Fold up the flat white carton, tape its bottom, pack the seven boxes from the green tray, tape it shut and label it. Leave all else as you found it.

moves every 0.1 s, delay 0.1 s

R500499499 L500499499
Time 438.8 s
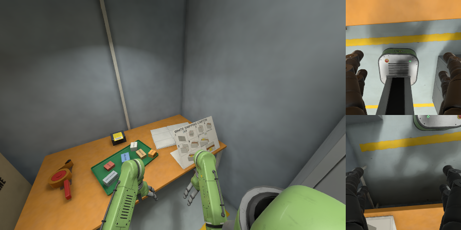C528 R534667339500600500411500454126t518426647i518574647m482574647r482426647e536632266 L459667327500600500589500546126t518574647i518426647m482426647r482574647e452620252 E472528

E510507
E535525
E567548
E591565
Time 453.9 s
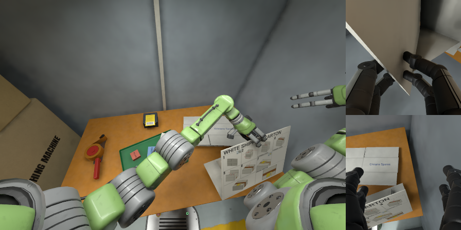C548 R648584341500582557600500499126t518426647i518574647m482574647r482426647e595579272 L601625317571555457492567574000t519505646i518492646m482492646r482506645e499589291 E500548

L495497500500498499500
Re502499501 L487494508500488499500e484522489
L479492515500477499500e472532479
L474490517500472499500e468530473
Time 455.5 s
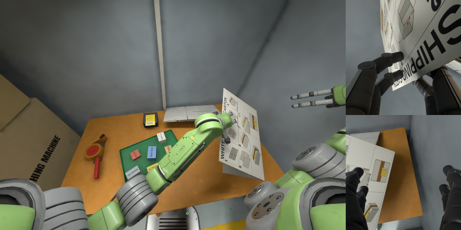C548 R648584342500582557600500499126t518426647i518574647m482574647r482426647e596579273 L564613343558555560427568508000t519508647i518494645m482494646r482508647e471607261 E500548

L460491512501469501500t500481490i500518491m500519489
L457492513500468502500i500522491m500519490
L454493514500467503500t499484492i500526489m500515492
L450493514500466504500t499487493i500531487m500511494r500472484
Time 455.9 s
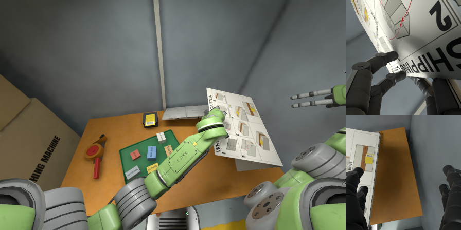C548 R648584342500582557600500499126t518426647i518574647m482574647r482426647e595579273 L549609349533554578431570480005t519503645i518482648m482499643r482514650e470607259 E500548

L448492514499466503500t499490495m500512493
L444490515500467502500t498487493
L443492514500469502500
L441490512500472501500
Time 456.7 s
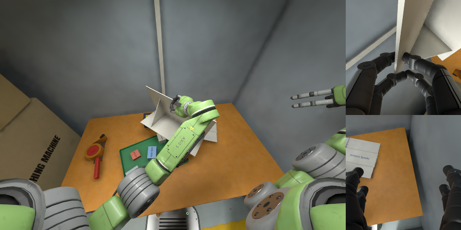C548 R648584342500582557600500499126t518426647i518574647m482574647r482426647e596579273 L500603362465555576465567435000t518503645i518490647m482500642r482509647e472603265 E500548

L437497512500483499500
L436498511500485500500
L436499510500486501500
L436499510500487500500
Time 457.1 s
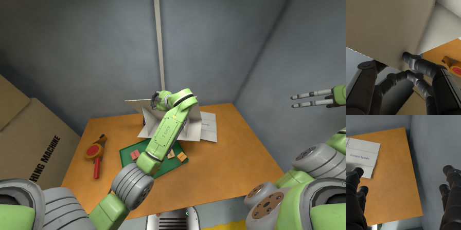C548 R648584341500582557600500499126t518426647i518574647m482574647r482426647e596579273 L474603367448555565482567428000t518504645i518491647m482500642r482509647e467603269 E500548

L437500511500489500500
R499499499 L437502511501491500500
L438503511501492500500
L437504510501493500500
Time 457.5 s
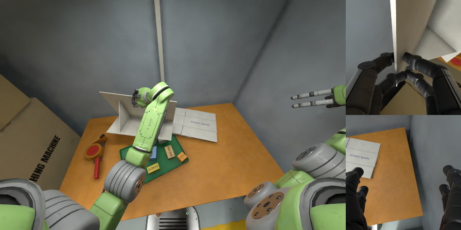C548 R649584342500582557600500499126t518426647i518574647m482574647r482426647e596579272 L447604372438555556493567426000t517505645i518491647m482500642r482509647e461604273 E500548

L437505510500494500500
L437506510500496500500
L437508511501497500500
L438510512
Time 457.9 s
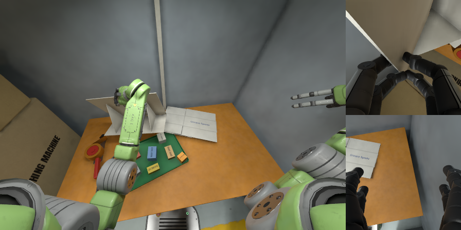C548 R649584342500582557600500499126t518426647i518574647m482574647r482426647e596579273 L424606377434556551499567425000t518504645i518491647m482500642r482509647e454605276 E500548

L439511512501499500500
L440512512
L444512512501501500500
L450512512501502500500
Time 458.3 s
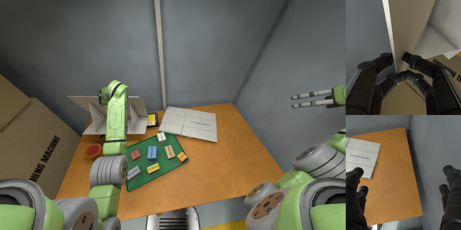C548 R649584341500582557600500499126t518426647i518574647m482574647r482426647e597579272 L396612383433556549501566425000t518505645i518491647m482500642r482509647e446606280 E500548

L456513512501503500500t501488495i499526485
L459513512501504500500
L459513511501504500500
L459513511501504500500i499525485
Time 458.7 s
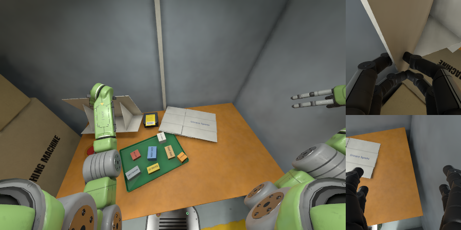C548 R649584341500582557600500499126t518426647i518574647m482574647r482426647e597579272 L377617388435556551499566425000t518505646i518491647m482500642r482509647e438606284 E500548

L463512511i499525485
L478507507i499525485
L493501502501502500500i499525485
Li499525485e499522504
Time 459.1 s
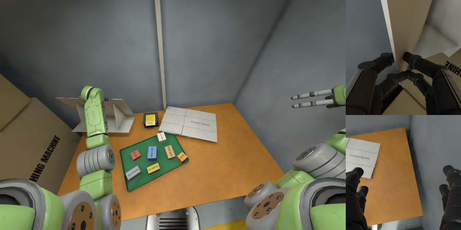C548 R649583341501582557600500499126t518426647i518574647m482574647r482426647e597579272 L365622392436556553497567425000t518505646i518491647m482500642r482509647e432606288 E500548

Li499525485
Li499525485
L501499500501500500500i498525485
L501500501i498526484
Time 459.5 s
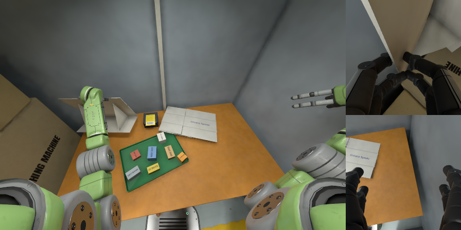C548 R649584341500582557600500499126t518426647i518574647m482574647r482426647e597579272 L365622392437556554496567426000t518505646i518491647m482500642r482509647e431606288 E500548

Li498526484
Lt501488494i498526484
L500498499i498526484
Li498526484e499521506
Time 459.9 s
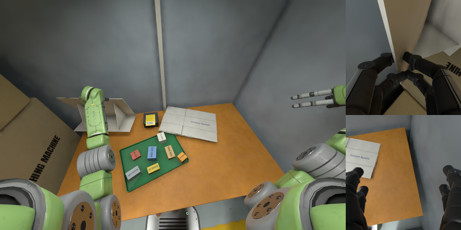C548 R649583341501582557600500499126t518426647i518574647m482574647r482426647e597579272 L366622392436555554496567426000t518505646i518491647m482500642r482509647e431606288 E500548

Li498526484
L500499498501500500500i498526484
Li498526484e500495499
L496500505501497500500i498526484
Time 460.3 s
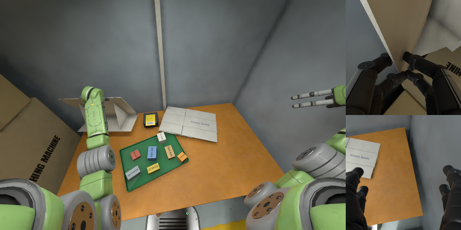C548 R649584341500582557600500499126t518426647i518574647m482574647r482426647e597579272 L366622393436555554496567426000t518505646i518491647m482500642r482509647e431606288 E500548

L490501514500492500500i498526484
L488506520500488500500i498526484
L488506522501487500500i498526484
L491512516501491500500i498526484
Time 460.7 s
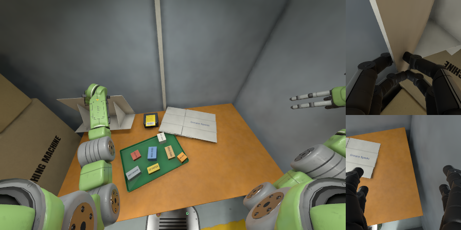C548 R649585342500582557600500499126t518426647i518574647m482574647r482426647e597580273 L362625398431555547503567426000t518505646i518491647m482500642r482509647e430603296 E500548

L495517507501495500500i498526484
L499521498i498526484
L500517495i498526484
L501515491503500500500i498526484
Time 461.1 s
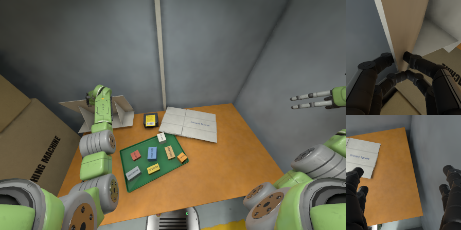C548 R649585341501582557600500499126t518426647i518574647m482574647r482426647e597580272 L360633401427555541510567427000t518505646i518491647m482500642r482509647e429601302 E500548

L501511489505500501500i498526484
L502511485506500501500t501489495i498526484
L502509483507500501500i498526484
L502508482507500501500i498526484
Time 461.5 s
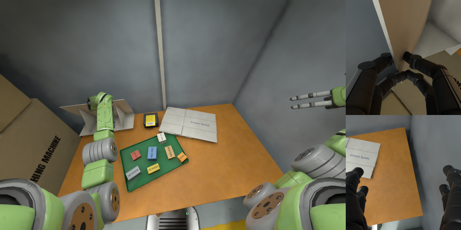C548 R649585341500582557600500499126t518426647i518574647m482574647r482426647e597580272 L360638397427552544509572431000t518505646i518491647m482500642r482509647e430608297 E500548

L502507484507500501500i498526484
L502507485507500501500i498526484
L501508485507500501500i498526484
L501506489505500501500i498526484
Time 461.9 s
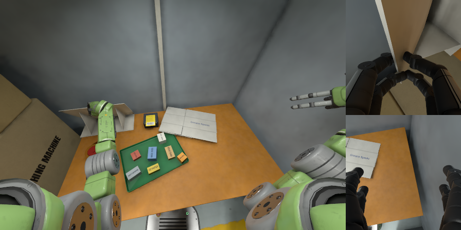C548 R649585341500582557600500499126t518426647i518574647m482574647r482426647e597580272 L361641391426546549508578438000t518505646i518491647m482500642r482509647e433615288 E500548

Li498526484
Li498527483
Li498527483
Lt500493497i498523487
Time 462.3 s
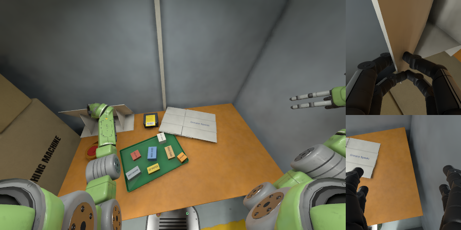C548 R649585342500582557600500499126t518426647i518574647m482574647r482426647e596580273 L361642390426544551507581441000t518504646i518491647m482500642r482509647e433618285 E500548

Lt500505499i500496500
hold
Lt501506499i500496500
L499502498t500506499i500496499
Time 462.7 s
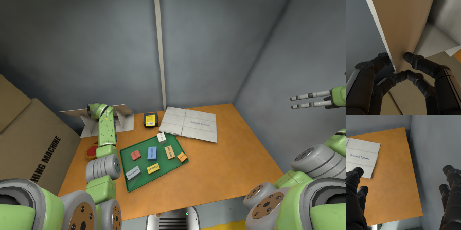C548 R649585342500582557600500499126t518426647i518574647m482574647r482426647e596580272 L362642390426544551507580441006t518508645i518486647m482500642r482509647e433618285 E500548

Lt500509501i500496499
Lt500511502i500496499
Lt500512502i500496499
Lt500512501i500495500
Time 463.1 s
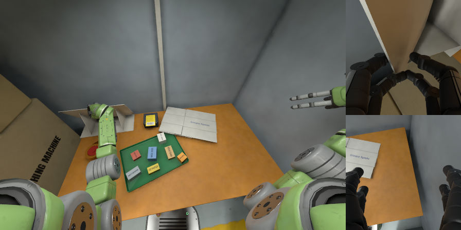C548 R649585341500582557600500499126t518426647i518574647m482574647r482426647e596580272 L361643390426544551507580441021t518519646i518482646m482500642r482509647e433618285 E500548

Lt500509501i500494500
Lt500506500i500493500
Lt500503500i500493500
Li500493500
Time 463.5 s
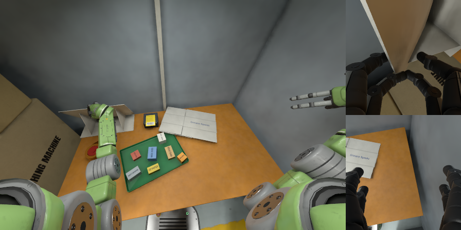C548 R649585342500582557600500499126t518426647i518574647m482574647r482426647e596580272 L361643390426544551507580441039t518530646i518475646m482500642r482509647e433618285 E500548

hold
hold
hold
L498500498
hold
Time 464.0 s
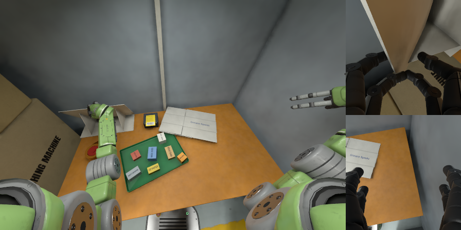C548 R649585342500582557600500499126t518426647i518574647m482574647r482426647e596580272 L361643390426544551507580441045t518531646i518470646m482500642r482509647e433618285 E500548

hold
L500498499t500497500i500503500m500508495r500481489
L505493497t500499500i500501500m500469504r500521499
L512487494t500505500i500495500m500463504r500528500
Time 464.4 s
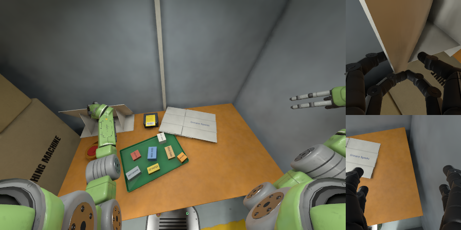C548 R649585342500582557600500499126t518426647i518574647m482574647r482426647e597580272 L361643389426544551507580441044t518530646i518470646m482500642r482509647e433618285 E500548

L518481491t500512500i500488500m500461504r500533501
R499499498500499500500 L521477489t500516500i500484500m500471501r500527500
R496501500500493502500 L523475488502499497500t500518500i500482500m500478500r500522500
R490505503501486505500 L521475489506497494500t500518500i500481500m500481500r500520500
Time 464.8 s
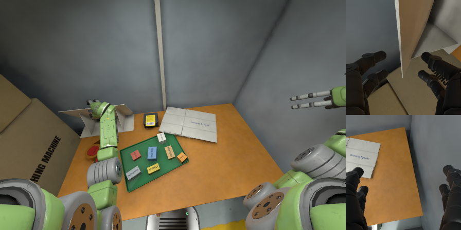C548 R649585341500582557600500499126t518426647i518574647m482574647r482426647e597580272 L368636387426544551507580441063t518540646i518461647m482461646r482539647e437618281 E500548

R475513510501486505500 L513481492510495490500t500518500i500481500m500482500r500519500
R459521516501490504500 L505489495512493487500t500516500i500481500m500482500r500518500
R447526521501493503500 L499495497512492487500t500519500i500482500m500483500r500517500
R443527522501494502500 L496496498511493488500t500512500
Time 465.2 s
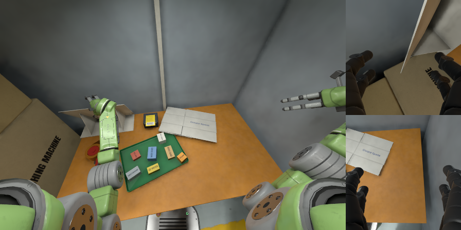C548 R639591346485581557598506516126t518426647i518574647m482574647r482426647e593581274 L374628383429547552521585452108t518562647i518438647m482438647r482563647e438616279 E500548

R443528521501494502500 L496496498509493489500m500494500
R445529520501494503500 L498495497508494490500r500501500
R445529520501495503500 L499495497508494491500
R445529520501495503500 L498495498508494491500
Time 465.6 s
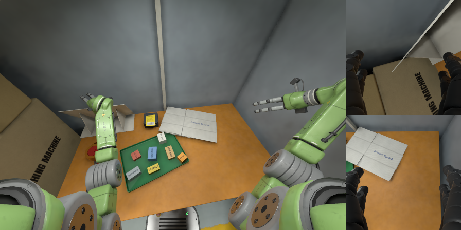C548 R619601354480580557597508524126t518426647i518574647m482574647r482426647e582593274 L374627383431551551538586465126t518574647i518426647m482426647r482574647e438615279 E500548

R444528519501495502500 L498495499508494490500
R443528518501495502500 L497496498508494490500
R442528516501495502500 L498497498509494489500
R442528515501495503500 L498497499509495489500
